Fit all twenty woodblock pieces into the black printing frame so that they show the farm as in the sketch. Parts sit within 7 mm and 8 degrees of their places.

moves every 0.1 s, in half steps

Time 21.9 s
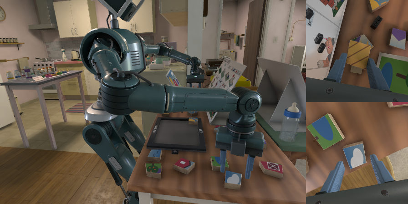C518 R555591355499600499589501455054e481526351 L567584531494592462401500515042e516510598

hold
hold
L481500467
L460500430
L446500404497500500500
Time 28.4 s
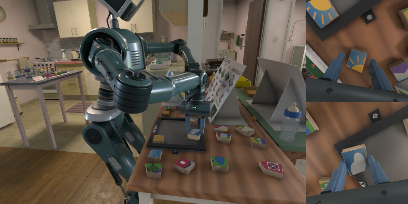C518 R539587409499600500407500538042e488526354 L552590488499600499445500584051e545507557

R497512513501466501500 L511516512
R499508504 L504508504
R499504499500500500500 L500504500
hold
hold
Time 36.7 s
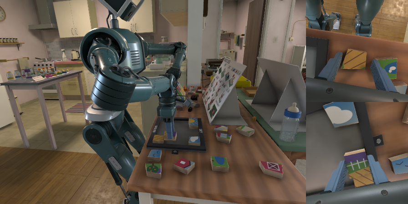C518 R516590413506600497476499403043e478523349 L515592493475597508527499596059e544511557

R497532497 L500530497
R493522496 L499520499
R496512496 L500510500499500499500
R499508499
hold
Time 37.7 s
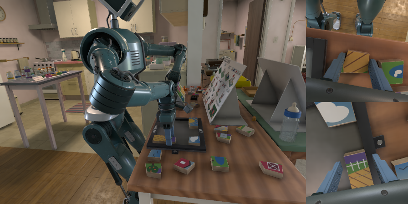C518 R515596412506600497476499403062e477524349 L515597493475597507527500596048e544514556

R500496500 L500494500
R499476501 L500470500e501478501
R503456497e500478494 L500444494500494500500e500462503
R524458476500500503500 L493440459500470500500e506472481
R548470452500498503500 L488452420500444500500e511490454
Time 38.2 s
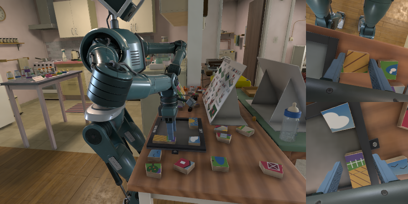C518 R518588409505600497476498403062e477520348 L514587487475597503512500599048e545509555

R563486438502498504500 L485472393500430500500e514504433
R567494434 L483488383499426501500e512508420
R568498435500498503500 L482498382499426501500e508514413
R567498437500498503500 L483500383499426499500
R568500435500498503500 L486500383499426499500
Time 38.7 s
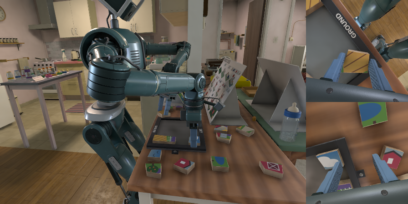C518 R536587391501600498478499403062e476517347 L510584457479597487447500585048e548511533

R566502435500498503500 L486502386499428499500
R563506438500498503500 L486506386499428499500
R559510443501498501500 L488508393499432499500
R546518455501498501500 L491516414499442499500
R531522468 L494522441499454499500
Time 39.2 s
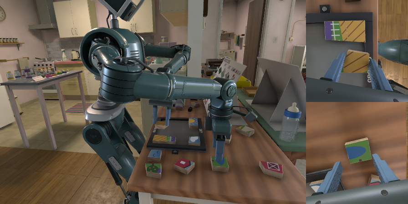C518 R551590376499600500480500402062e483518350 L507587430491597477408501540048e543515510

R515518486499500501500 L498520469499472499500
R505510497 L501510490
L500504500
hold
hold
hold
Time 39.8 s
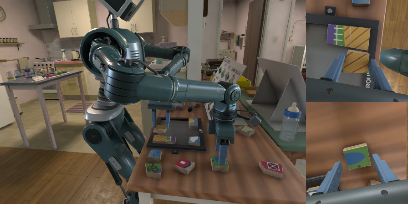C518 R552592375498600499479499402062e484520351 L507589427493597476405502532048e541517506

R501516499 L501516499
R500530497 L501532499500502500500
R499530499 L497532497
R500520500 L493520496
R501510501 L496512499
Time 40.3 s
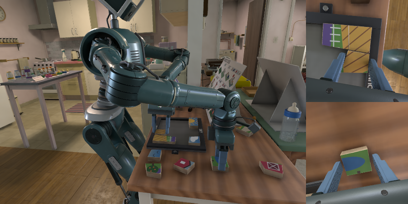C518 R552597375498600499479499402062e485521351 L506595427493597476406501533048e540521505

L499508499
hold
L500502500
hold
hold
R500500500500500500487 L500500500500500500510
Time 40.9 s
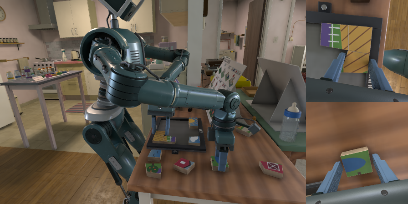C518 R552598375498600499479499402062e485522351 L506596427493597476406501533050e540521505

L500500500500500500507
hold
hold
R500484500 L500488500
R500454500 L500466500
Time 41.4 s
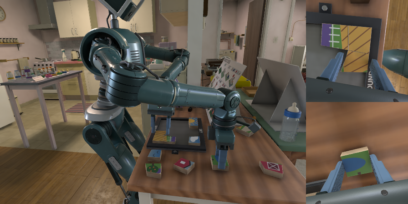C518 R552595375498600499479499402052e485521351 L506594427493597476406501533055e540521505

R495440509500514497500 L503434508
R486448525500536500500 L507402522
R481466542501552501500 L516400549
R478480552501558501500 L530422580
R474490557500558500500 L540454605
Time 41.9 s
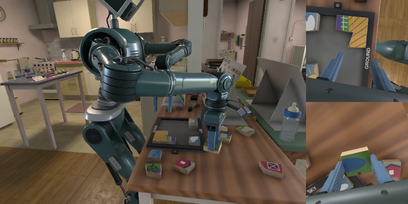C518 R548585385499600500443499418052e483518350 L511572439493597475406502533055e545508516

R474496560500558500500e499502499 L547480616e517476628
R474498560501558501500e509500502 L549496619e509484634
R475498558501558501500 L551502620e493492641
R472500558501558501500 L554504620e478496639
R474500560500558500500 L555502619e464496637
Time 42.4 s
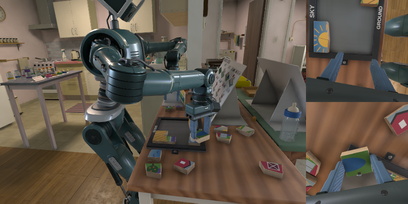C518 R541584401499600500409499458052e485520351 L524570471493597475406501533055e546504553

R475500558500558500500 L558502618e451498633
R474500557501558501500 L561502618e439498625
R474500557503560500500 L562504617e433494612
R474502557500560500500 L565504614
R475500558500558500500 L567500611500490500500
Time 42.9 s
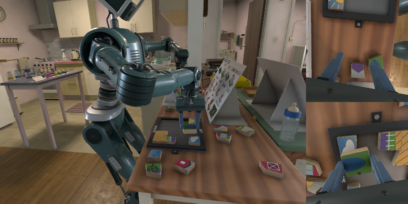C518 R534584416500600501401500511052e490522354 L540571503493597475405501532055e529504585

R474502560500558500500 L570502611500476500500
R474500557500558500500 L571500606499464499500
R474500557501558501500 L574500606497454500500
R474500557501558501500 L577500606496448502500
R475500558500558500500 L578500604494446500500
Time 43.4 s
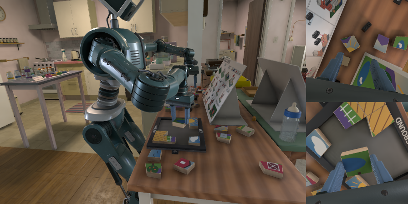C518 R527585432500600501420500561052e498529361 L560571532502596471400501493055e510506601

R475500558500558500500 L581500601496446499500
R474500557500560500500 L583498603497446497500
R474500557499560501500 L584498601497448497500
R474500557500558500500 L587500598497448497500
R474502557500558500500 L589504598496446499500
